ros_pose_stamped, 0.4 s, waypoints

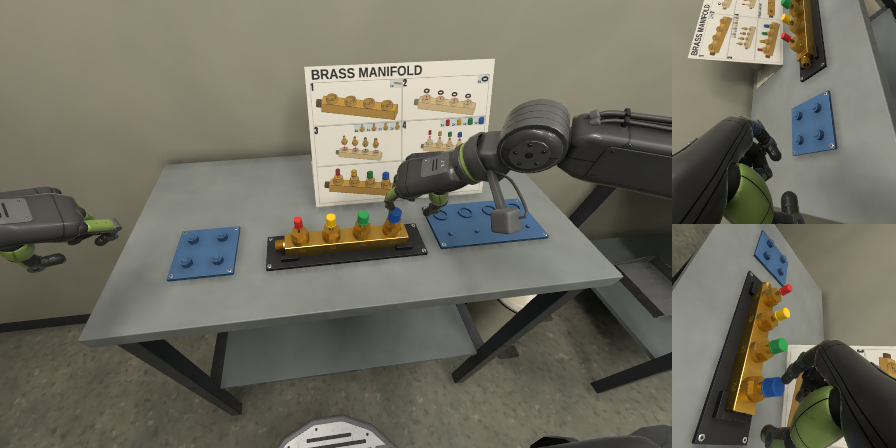R 447 -190 991, 32 -11 -94, 33 94 1, 32, tips 15 15 125, 15 81 126, 7 44 74, -10 40 66, -22 39 59. L 387 326 1022, 32 19 -93, -50 86 1, 22, tips 17 -21 106, 17 -73 107, 6 -43 74, -10 -40 66, -21 -39 60. Base. Head -7 47. Camera 98 -10 1347, 67 -8 -73, -12 -99 0
right_pose: {position: {x: 0.4465, y: -0.1900, z: 0.9914}, orientation: {x: 0.168, y: 0.970, z: -0.025, w: 0.171}}
right_gripper: {position: 0.0318}
right_thumb: {thumb_x: 0.0148, thumb_y: 0.0154, thumb_z: 0.1245}
right_index: {index_x: 0.0151, index_y: 0.0808, index_z: 0.1262}
right_middle: {middle_x: 0.0067, middle_y: 0.0436, middle_z: 0.0740}
right_ring: {ring_x: -0.0095, ring_y: 0.0402, ring_z: 0.0658}
right_little: {little_x: -0.0216, little_y: 0.0389, little_z: 0.0592}
left_pose: {position: {x: 0.3872, y: 0.3262, z: 1.0217}, orientation: {x: -0.256, y: 0.948, z: 0.052, w: 0.184}}
left_gripper: {position: 0.0217}
left_thumb: {thumb_x: 0.0168, thumb_y: -0.0212, thumb_z: 0.1062}
left_index: {index_x: 0.0166, index_y: -0.0726, index_z: 0.1074}
left_middle: {middle_x: 0.0064, middle_y: -0.0432, middle_z: 0.0744}
left_ring: {ring_x: -0.0097, ring_y: -0.0401, ring_z: 0.0660}
left_little: {little_x: -0.0210, little_y: -0.0394, little_z: 0.0598}
base: {forward: 0.0000, left: 0.0000, turn_left: 0.000}
head: {pan: -0.122, tilt: 0.826}

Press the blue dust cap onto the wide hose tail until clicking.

right_pose: {position: {x: 0.4244, y: -0.2253, z: 1.0504}, orientation: {x: 0.201, y: 0.964, z: -0.038, w: 0.169}}
right_gripper: {position: 0.0402}
right_thumb: {thumb_x: 0.0149, thumb_y: 0.0097, thumb_z: 0.1243}
right_index: {index_x: 0.0154, index_y: 0.0854, index_z: 0.1252}
right_middle: {middle_x: 0.0067, middle_y: 0.0436, middle_z: 0.0741}
right_ring: {ring_x: -0.0095, ring_y: 0.0402, ring_z: 0.0660}
right_little: {little_x: -0.0214, little_y: 0.0389, little_z: 0.0593}
left_pose: {position: {x: 0.3886, y: 0.3270, z: 1.0212}, orientation: {x: -0.256, y: 0.948, z: 0.052, w: 0.183}}
left_gripper: {position: 0.0219}
left_thumb: {thumb_x: 0.0167, thumb_y: -0.0212, thumb_z: 0.1062}
left_index: {index_x: 0.0168, index_y: -0.0728, index_z: 0.1073}
left_middle: {middle_x: 0.0065, middle_y: -0.0433, middle_z: 0.0737}
left_ring: {ring_x: -0.0098, ring_y: -0.0400, ring_z: 0.0659}
left_little: {little_x: -0.0208, little_y: -0.0395, little_z: 0.0599}
base: {forward: 0.0000, left: -0.0001, turn_left: 0.000}
head: {pan: -0.123, tilt: 0.825}
